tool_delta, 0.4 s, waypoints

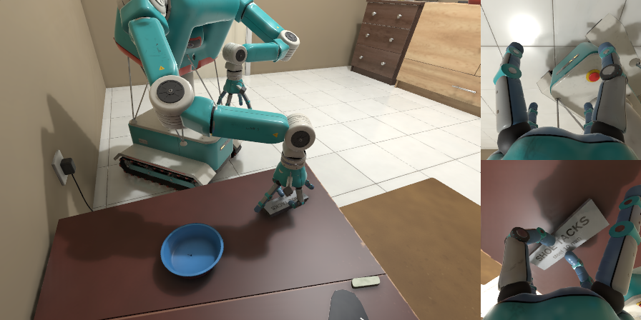R 138 477 498, 0 100 0, -51 0 86, 24, tips 0 -20 111, 96 0 109, 0 18 111, -93 0 111. L -16 404 951, 0 100 0, -39 0 -92, 126, tips 0 73 123, 73 0 123, 0 -73 123, -73 0 123. Camera 496, 1 57 82, 100 -2 0

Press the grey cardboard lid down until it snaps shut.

R500500504499499500499t500500500i500500500m500500500r496500496 L499500500500500500500
